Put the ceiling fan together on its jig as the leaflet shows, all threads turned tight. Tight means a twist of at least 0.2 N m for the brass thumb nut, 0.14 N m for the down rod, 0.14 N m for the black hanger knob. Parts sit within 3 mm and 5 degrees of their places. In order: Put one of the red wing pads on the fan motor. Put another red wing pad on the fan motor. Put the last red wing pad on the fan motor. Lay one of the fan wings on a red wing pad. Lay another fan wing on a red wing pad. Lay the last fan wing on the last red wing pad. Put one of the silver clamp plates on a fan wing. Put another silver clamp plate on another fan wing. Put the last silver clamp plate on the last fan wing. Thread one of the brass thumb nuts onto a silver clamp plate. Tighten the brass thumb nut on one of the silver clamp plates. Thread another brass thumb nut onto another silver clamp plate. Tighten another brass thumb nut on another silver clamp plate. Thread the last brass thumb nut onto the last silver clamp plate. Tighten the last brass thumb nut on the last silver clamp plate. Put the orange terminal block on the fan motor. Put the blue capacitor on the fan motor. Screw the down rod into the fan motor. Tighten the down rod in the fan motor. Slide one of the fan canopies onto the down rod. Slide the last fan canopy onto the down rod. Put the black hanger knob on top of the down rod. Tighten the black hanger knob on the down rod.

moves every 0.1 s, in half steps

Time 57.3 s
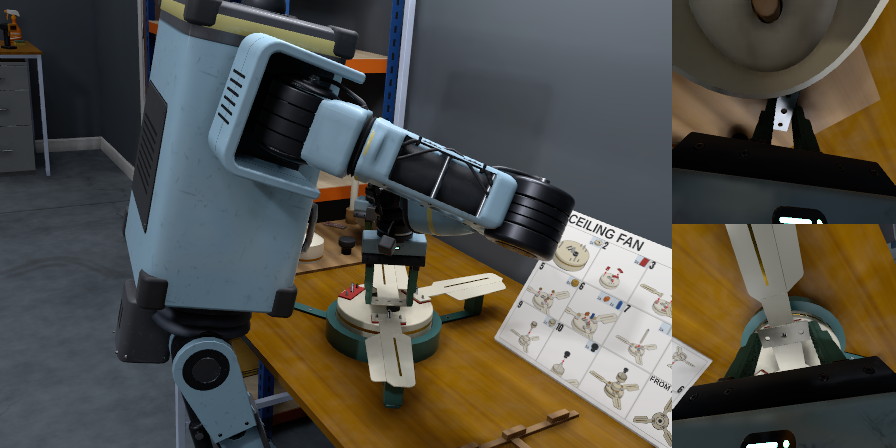C520 R531638535500600499400500497064e569571467 L535665672500600500594500466022e467573670

R475490561502448501500
R472490568502442501500
R468492578502434501500
R466496581500428500500
R467502579500426500500
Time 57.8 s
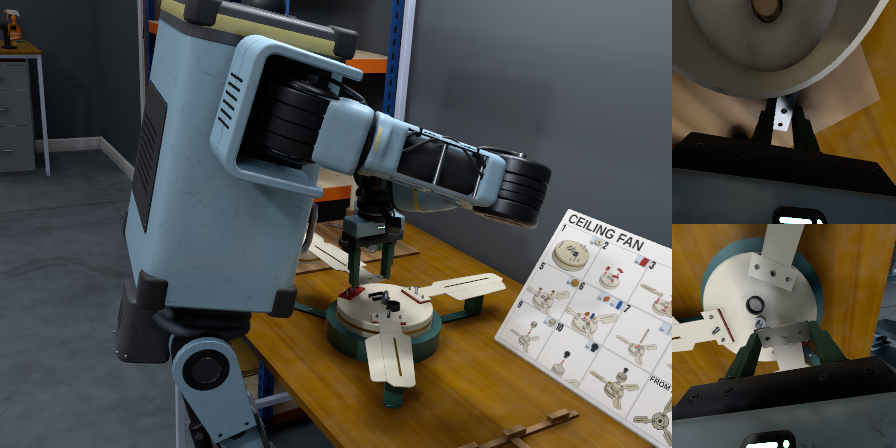C520 R523637555500600499420500440064e569569492 L535665672500600500594500466022e467573670

R470512572502428501500e481488581
R478524549502440501500
R490530528502456501500
R495522511502476501500
R498506504
